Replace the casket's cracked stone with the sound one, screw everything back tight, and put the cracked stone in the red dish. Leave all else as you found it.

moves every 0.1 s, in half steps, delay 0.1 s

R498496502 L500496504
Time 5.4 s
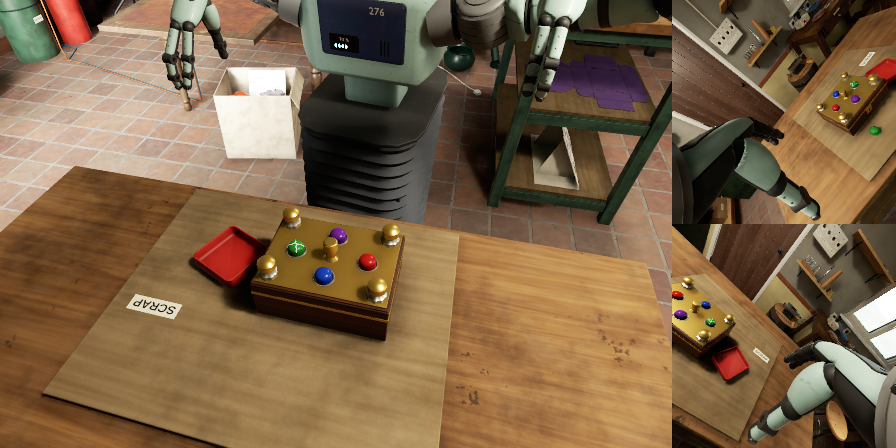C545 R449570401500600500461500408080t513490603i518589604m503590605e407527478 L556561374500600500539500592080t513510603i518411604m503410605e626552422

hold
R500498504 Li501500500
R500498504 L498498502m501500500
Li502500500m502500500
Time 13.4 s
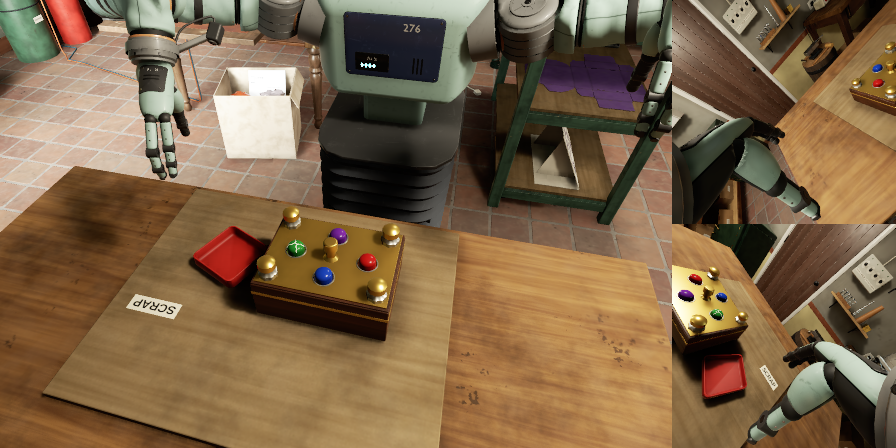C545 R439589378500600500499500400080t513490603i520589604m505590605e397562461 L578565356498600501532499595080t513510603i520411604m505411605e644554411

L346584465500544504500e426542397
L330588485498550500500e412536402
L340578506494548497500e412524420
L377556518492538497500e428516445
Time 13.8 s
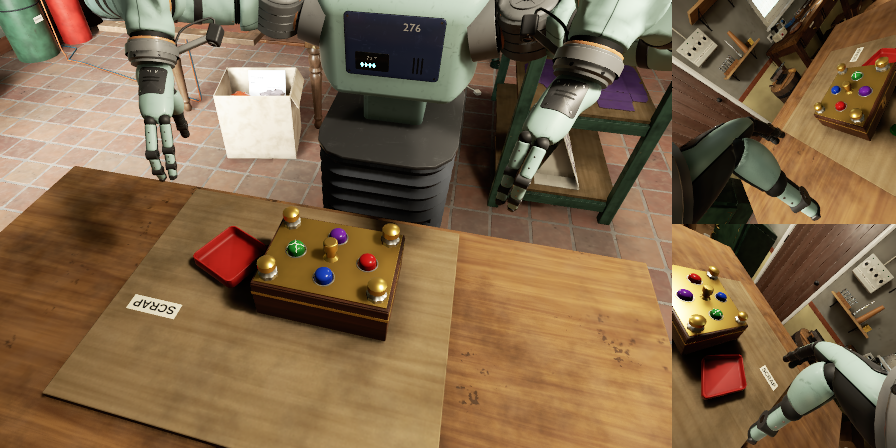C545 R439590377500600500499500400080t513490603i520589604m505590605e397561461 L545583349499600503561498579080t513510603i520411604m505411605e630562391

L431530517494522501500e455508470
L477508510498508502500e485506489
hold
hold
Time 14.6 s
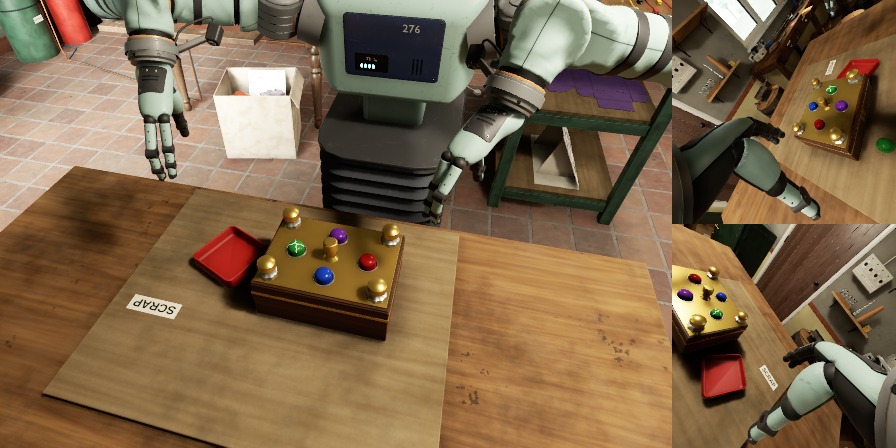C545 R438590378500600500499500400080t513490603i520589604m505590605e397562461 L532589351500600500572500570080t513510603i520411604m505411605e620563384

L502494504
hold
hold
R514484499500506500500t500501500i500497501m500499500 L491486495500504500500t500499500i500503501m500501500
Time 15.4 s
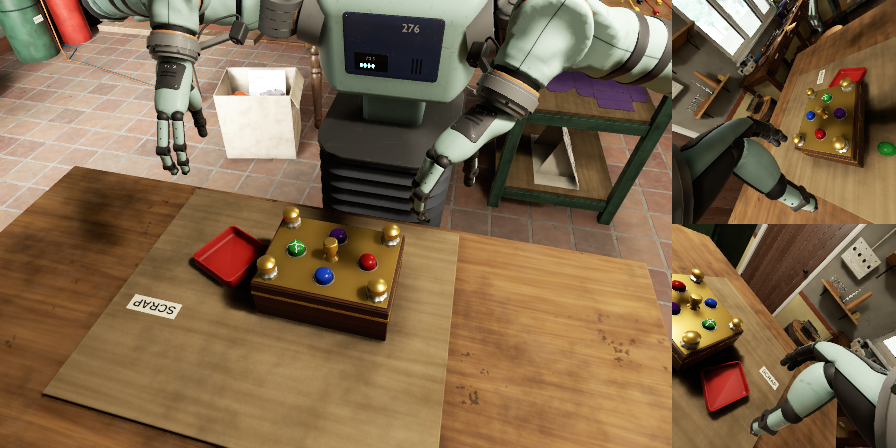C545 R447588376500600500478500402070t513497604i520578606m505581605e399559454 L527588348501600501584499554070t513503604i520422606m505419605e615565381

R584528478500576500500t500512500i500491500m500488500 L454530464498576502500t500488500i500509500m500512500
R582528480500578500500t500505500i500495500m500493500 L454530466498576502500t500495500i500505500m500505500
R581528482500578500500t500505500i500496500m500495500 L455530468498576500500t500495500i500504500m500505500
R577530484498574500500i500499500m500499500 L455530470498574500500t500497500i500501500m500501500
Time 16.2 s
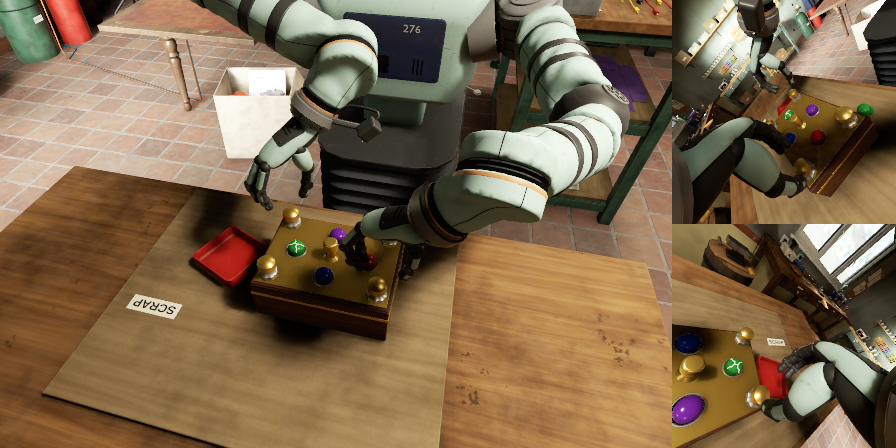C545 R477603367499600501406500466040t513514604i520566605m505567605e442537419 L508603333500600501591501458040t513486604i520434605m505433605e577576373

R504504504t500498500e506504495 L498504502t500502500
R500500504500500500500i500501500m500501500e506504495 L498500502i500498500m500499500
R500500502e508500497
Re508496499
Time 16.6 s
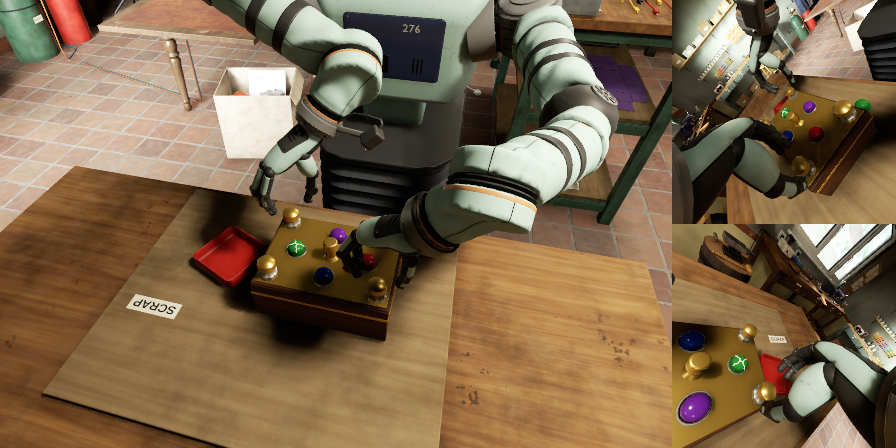C545 R478605367499600500405500467041t513512604i520567605m505566605e446535418 L508605333500600500590500456041t513487604i520434606m505434605e574577373

hold
hold
hold
hold
hold
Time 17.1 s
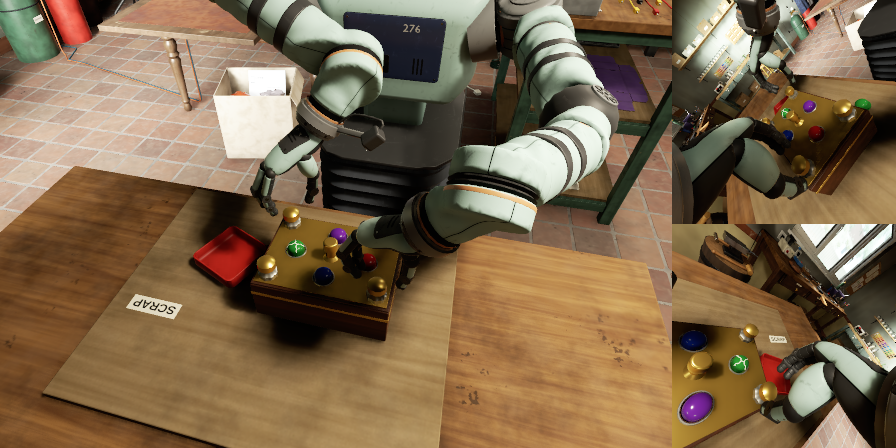C545 R478605367500600500406500467041t513512604i520566605m505567605e447534419 L508605333500600500590500457042t513488604i520433605m505433605e574577373

hold
R500496504
R500494504
hold
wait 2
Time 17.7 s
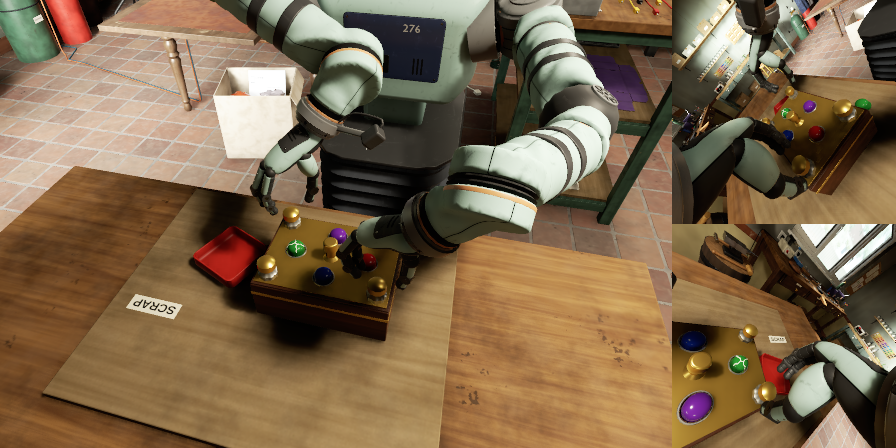C545 R478605367500600500406500467041t513512604i520566605m505567605e447534419 L508605333500600500590500457042t513488604i520433605m505433605e574577373

R498506504t500506500i500495500m500495500e508500497 L500506504t500494500i500506500m500505500
R499514506t500512500i500489500m500489500e508500497 L499514506t500488500i500511500m500511500
R498518504t500512500i500488500m500488500e503508494 L499516506t500488500i500512500m500512500
R498518502t500503500i500497500m500497500 L500516504t500499500i500501500m500501500
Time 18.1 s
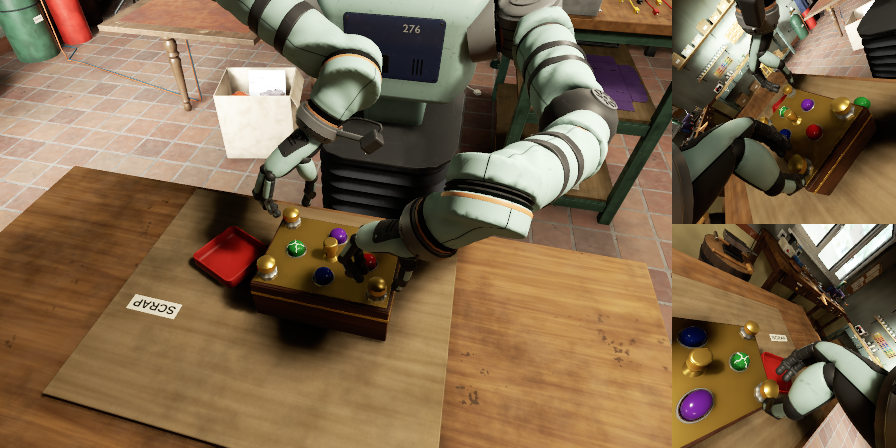C545 R478607367500600500406500467028t513519604i520560605m505560605e448533419 L507607333501600500590500456028t513481604i520440606m505440605e574578373

R498514504t500505499i500497499m500498499 L500514504t500494499i500504499m500503499
R500508504t500506499i500497499m500497499 L500508504t500498500i500502500m500504500
R500502502t501508498 L500502502498498502500i500501500m500505500
R500498502500498498500t501508498i500496499m500496499 L500498502t500501500m500499500
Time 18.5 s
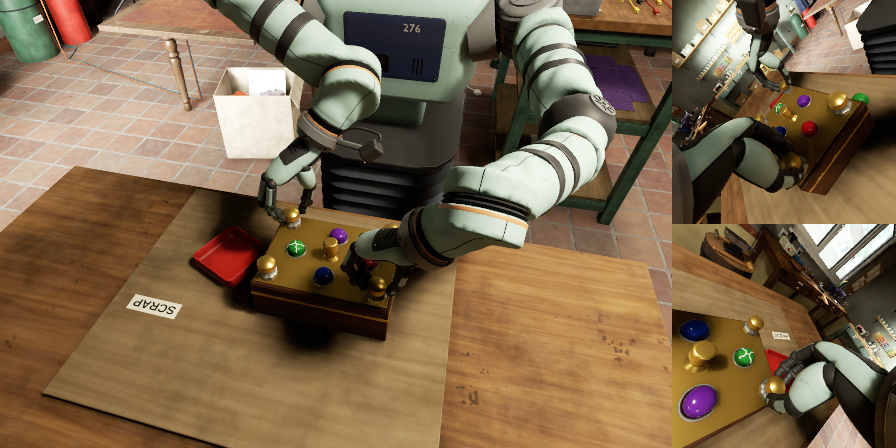C545 R478610367500600500406500467020t512523604i520556605m505556605e448535418 L507610333500600500590500457020t513477604i520444605m505444605e575580373

Rt501509498i499495499 L500498504500498500500t501494499i500503499m500501499
R498498502500496500500t501510498i499494499m500496499 L500498504500496500500t501488497i499506498m500504498
R498498502500482500500t501511497 L500498502500484500500t501492498i499505499m500503499
R500498502500464500500t502513496i499493498m500495498 L500496504500464500500t501492498m500503499
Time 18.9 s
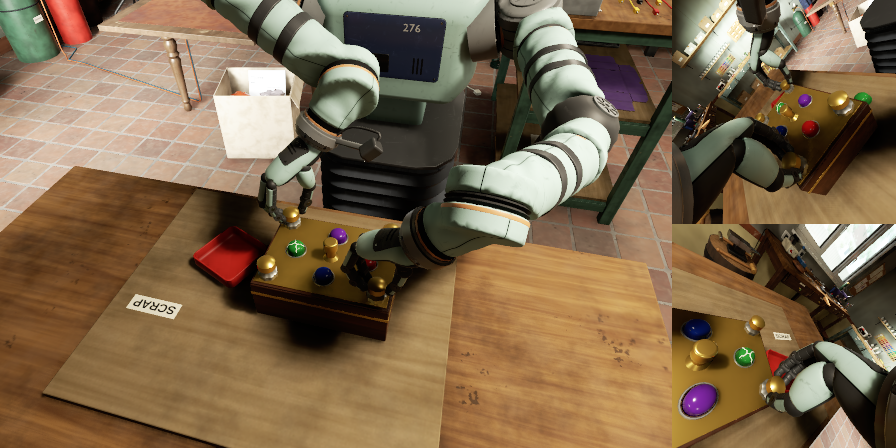C545 R478610367500600500407500463018t513524604i520555605m505555605e447535418 L508610333500600500592500460019t513476604i520445605m505444605e576581373

R498498502500434500500t502514496i499492498m500494498 L500496504500432500500t501491498i499505499m500504499
R498498502500406500500 L500498502500406500500t501490497m500505498
R500498502500394498500t501515496i499492498m500493498 L500496502500394500500t502488496i499506498
R498498502500390498500 L500496502500390502500t502487496i499507498m500506498
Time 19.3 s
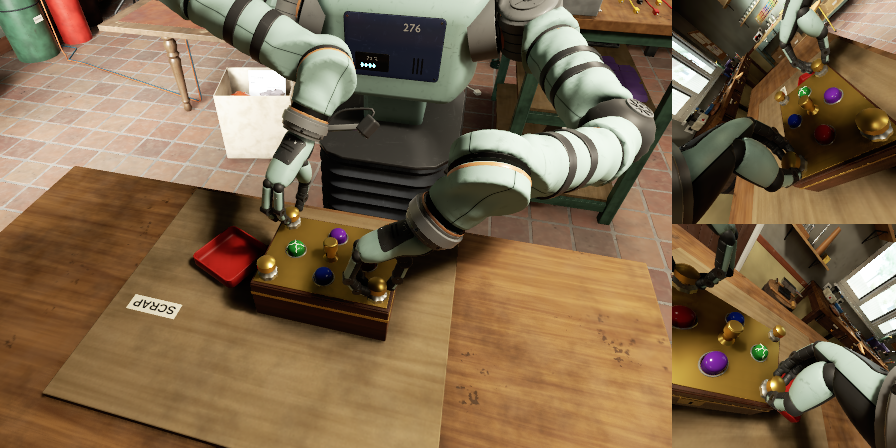C545 R478610368500600501440501420017t514525604i520555605m505555605e434540421 L508610333501600500599499515018t512475604i520444605m505444605e588582373

R498500502500388498500 L500498502500390502500e514472499
R500500502500388500500 L500498502500390502500t502486496
R500500502500390500500 L500496502500390502500
R500500502500390498500 L500496502500390500500
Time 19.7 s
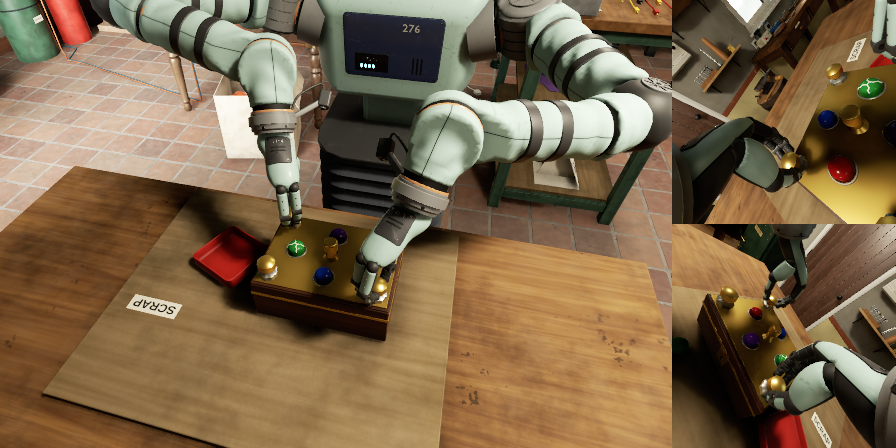C545 R478610368499600501520501402017t514525604i520555605m505554605e414554431 L507610333500600500555500583018t512475604i520445605m506445605e593576373

R500500502500390496500 L500498502500390500500
R500500502500390498500 L500496502500388500500
R500500502500390498500 L500496502500388498500
R502500502502390498500 L500498500500390498500
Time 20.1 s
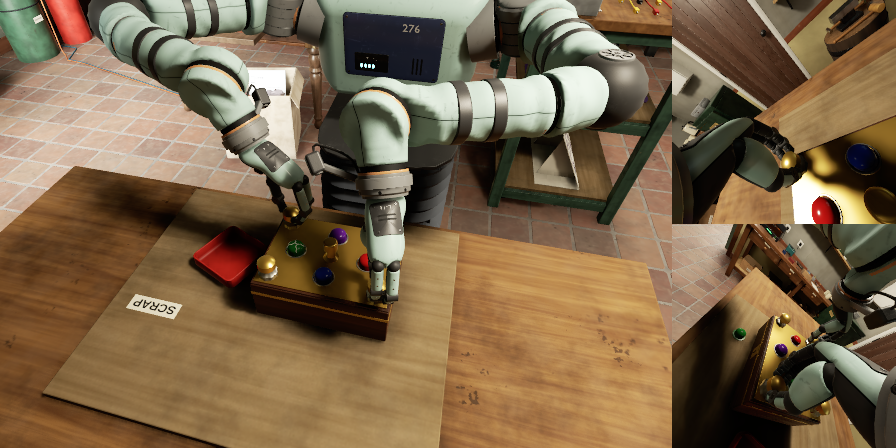C545 R478610367499600500585501448017t514525604i521555605m505555605e410564434 L507610333499600500476499597018t513475604i520445605m506445605e578566373

R502500502502396498500t499514495i498491497 L502498502500396498500
R502500502502406498500 L502496502500408498500e397466536
R502498502500438500500 L502496502500440500500e425474530
R502498502500470500500 L502496502500472500500
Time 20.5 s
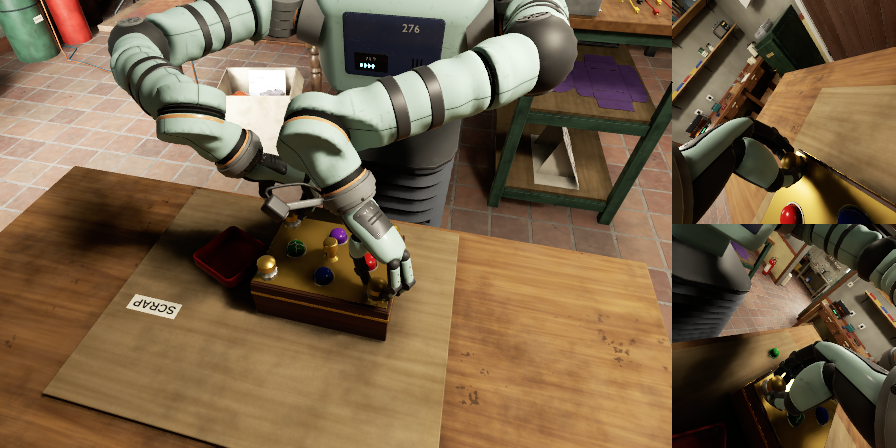C545 R478610367501600500598499517017t513525604i520555605m505555605e418572424 L507610333500600500418500557018t512475604i520445605m506445605e556557379

R502498504500488502500 L502496504500488500500e479496510
R502498504500496502500
hold
L502496502500500500500
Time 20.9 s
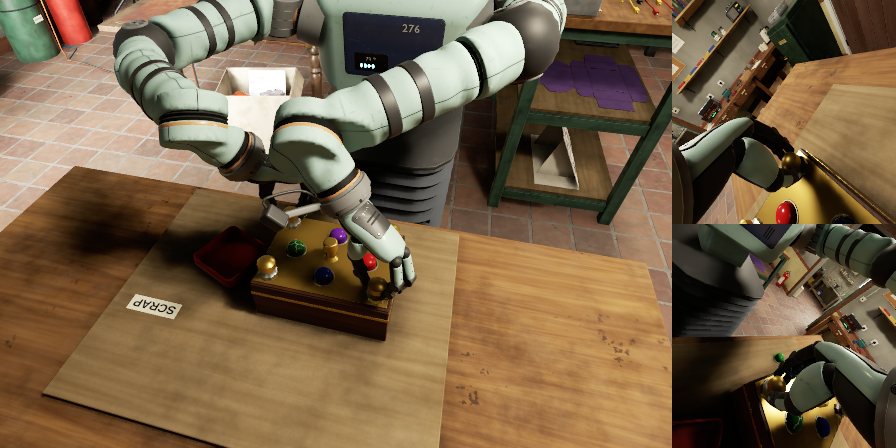C545 R478610367500600500597500526017t512525604i520555605m505555605e421572422 L507610333500600500413500550018t512476604i520445605m506445605e551554381

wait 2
R502498502500502500500t501511497i499494498m500494497 L502496502500504500500t502489497i499505499m499504499
R502498502500508500500t500504499i500498499m500498499 L502496502500510500500t501496499i500502499m500502499
R502498504500520500500t500499500i500501500m500501500 L502496502500518500500t500501500i500499500m500499500
R502498502500534500500t500499500i500501500m500501500 L502498502500532500500t500502500i500499500
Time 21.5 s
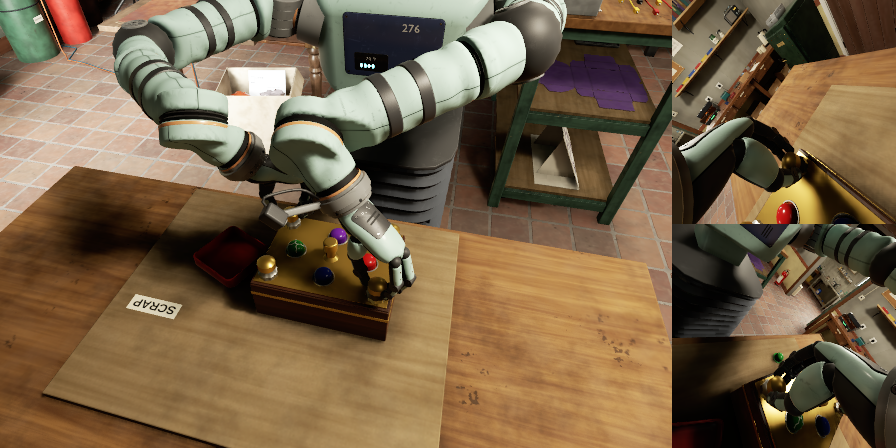C545 R478610367500600500597500523018t512525604i520555605m505555605e420572422 L507610333500600500415500553018t513476604i520445605m505445605e552554381

R500498502500564500500t501498500i500502500m500502500 L502498502500564500500t500502500i500498500m500498500
R500498502500594500500t501498500i500502500m500502500 L502498502502594502500t500502500i500497500m500497500
R502496504500606500500i500502500m500502500 L504496504500606502500i500498500
R502496504500608500500i499502500m500502500 L504496504500610500500
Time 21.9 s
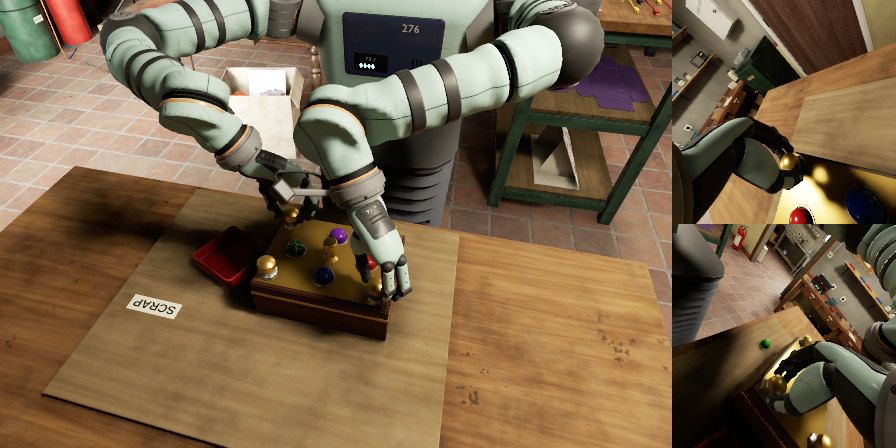C545 R477610367500600501597501476023t512522604i520558605m505558605e413570429 L507611333500600500448500585023t513478604i520443605m505442605e565555377

R502496502498610500500t500499500m500501500 L504498502500610500500t500502500i500499500
R504496502498610500500 L504498500500610502500
R504496502500610500500t500499500i500499500e528444483 L504498502502610502500
R502496500500610500500t500499500 L504500502502610500500
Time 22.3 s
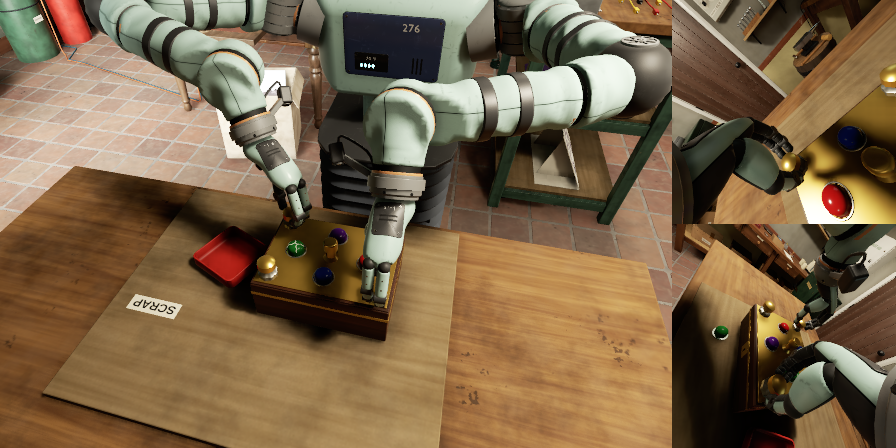C545 R478610368499600501549501413026t512521604i520560605m505560605e410558435 L507610333501600500528500596026t512480604i520441605m505441605e587564373

R502496500498610500500t500498500 L502500500500610502500
R502496500498612500500i500501500 L502498500500610502500
R500496500498612502500i500501500 L502498500502608502500
R500496502500610502500 L500498500502608502500
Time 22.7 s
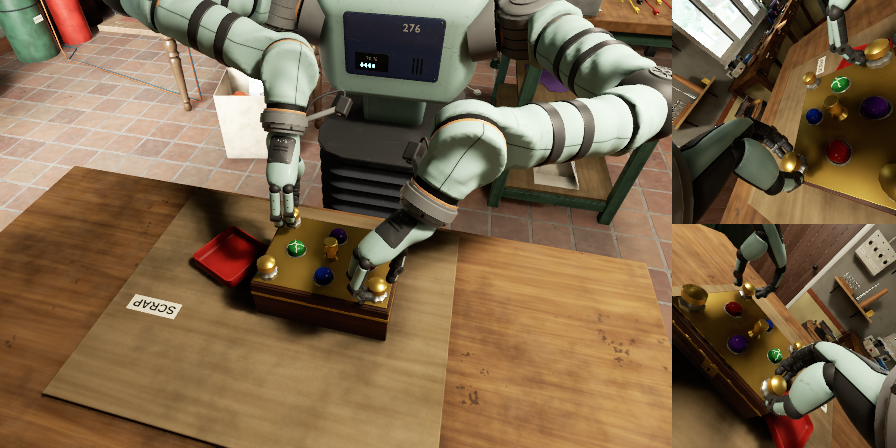C545 R478610367501600501468501405027t512520604i520559605m505560605e422546427 L508610333501600499590499544027t512480604i520441605m505441605e594574374

R500496502500610502500 L498498502500610502500
R500496502500604502500e618452470 L498498504500604500500
R500494504500566502500 L498496504498566500500
L499496506498524500500
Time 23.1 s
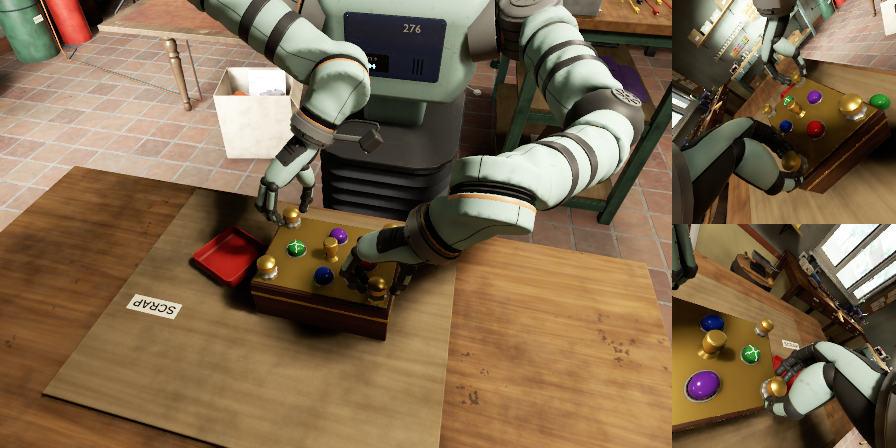C545 R478611367501600500409501457028t512519604i520560605m505560605e445535419 L508611333500600501594500466027t512481604i520441605m505441605e579578373

hold
hold
Rt501502500i500498500m500497500 L500496502t500498500i500502500m500502500
Rt501504500i500496500m500495500 L500498500500498500500t500495500i500504500m500504500
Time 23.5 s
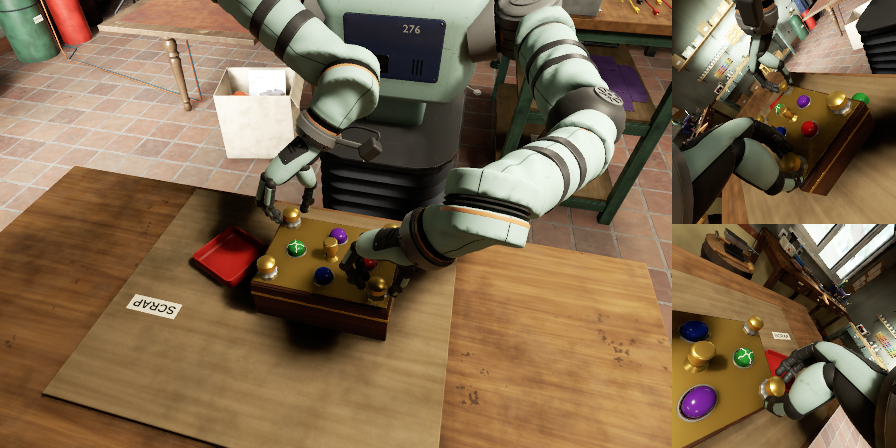C545 R478610368500600500406500467028t512519604i520560605m505560605e449533419 L508610333500600500590500456027t512481604i520441605m505441605e576578373

Ri500496500 L500498502i500504500m500504500
R500498502502498500500t500504500i500496500m500495500 L500496504500498500500t500496500i500504500m500504500
Rt500499500m500499500 L500496504t500499500i500501500m500501500
R500498502500496500500t500504499m500498499 L500498504500496498500t501493498i499503499m500503499
